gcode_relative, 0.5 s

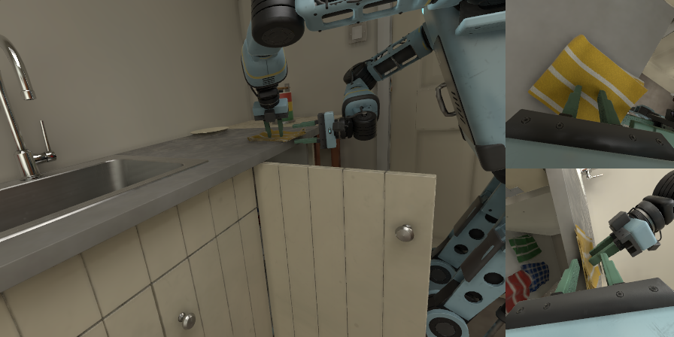R 483 -3 925, 97 24 -5, 4 2 100, 40. L 568 -9 929, 15 -45 -88, -95 -32 0, 31. Base. Camera 140 817 1064, 53 -81 -26, -85 -52 -12

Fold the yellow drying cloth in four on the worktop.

T2 G91 G1 X-14.0 Y2.1 Z-0.3 A-0.2 B-0.1 C0.0 S27.6
